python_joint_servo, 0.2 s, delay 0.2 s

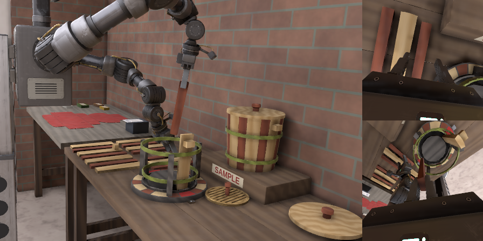R joints 132 30 -128 95 -65 43 1, 534 -253 1184, -7 17 -98, -47 -87 -11, 14. L joints 80 -14 -112 65 -66 -30 -3, 586 -65 860, 49 5 -87, 9 -100 0, 62. Torso joints 792. Base. Camera -69 -1456 1311, 44 88 -20, 90 -44 6
right.servo_j([2.309, 0.517, -2.237, 1.658, -1.130, 0.748, 0.020])
right.gripper.move(0.014)
left.servo_j([1.403, -0.253, -1.959, 1.142, -1.160, -0.527, -0.060])
left.gripper.move(0.062)
torso.move(0.792)
base.move(0.000, 0.000, 0.000)

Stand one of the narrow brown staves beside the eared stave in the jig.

right.servo_j([2.347, 0.562, -2.333, 1.618, -1.203, 0.712, -0.745])
right.gripper.move(0.000)
left.servo_j([1.391, -0.259, -1.968, 1.128, -1.149, -0.535, -0.063])
